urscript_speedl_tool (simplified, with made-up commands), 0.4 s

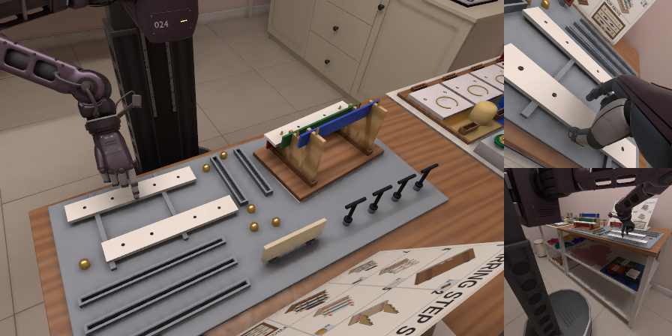R -223 555 479, -1 100 0, 47 1 -88, 26, tips 17 21 105, 18 82 106, 5 37 62, -8 34 55, -18 33 50. Base. Camera 1399, 5 72 69, 100 -8 0

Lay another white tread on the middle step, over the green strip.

speedl(in_tool([-0.001, 0.008, 0.029, -0.03, 0.00, 0.00]), a=5)
rq_move(175)
set_thumb([0.000, 0.000, 0.000])
set_index([0.000, 0.000, 0.000])
set_middle([0.000, 0.000, 0.000])
set_ring([0.000, 0.000, 0.000])
set_little([0.000, 0.000, 0.000])
set_base([0.000, 0.000, 0.000])
